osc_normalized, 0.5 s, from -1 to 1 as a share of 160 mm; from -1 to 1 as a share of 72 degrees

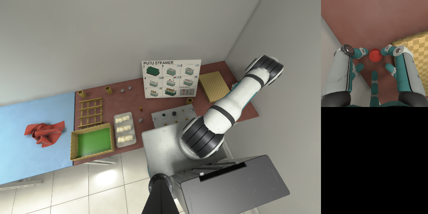R 377 -599 46, 0 0 -100, 96 27 0, 61, tips 0 -38 146, 36 -12 146, 23 31 147, -22 31 146, -37 -12 147. Base. Camera 1 167 937, 41 -11 -90, -27 -96 0

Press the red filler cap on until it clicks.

[-0.020, -0.001, -0.133, 0.005, -0.009, 0.000, 0.35, 0.000, -0.001, 0.002, 0.003, -0.003, 0.003, -0.004, -0.003, 0.003, 0.004, -0.007, 0.003, 0.002, 0.001, 0.003, 0.000, 0.000, 0.000]
